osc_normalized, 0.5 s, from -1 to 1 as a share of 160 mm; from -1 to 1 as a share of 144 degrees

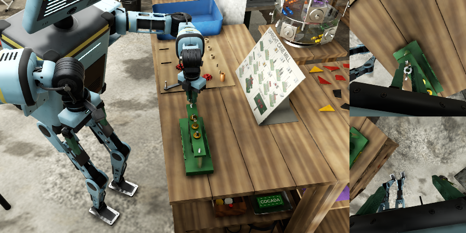R 408 -303 390, 0 0 -100, 0 -100 0, 110. L 497 182 169, 1 0 -100, 98 -21 1, 18. Base. Camera 901 -670 1012, -35 61 -71, 88 47 -4

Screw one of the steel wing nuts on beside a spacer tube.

[0.000, 0.000, 0.000, 0.000, 0.000, 0.000, -1.00, -0.003, -0.004, -0.065, 0.001, 0.001, -0.001, 1.00, 0.000, 0.000, 0.000]
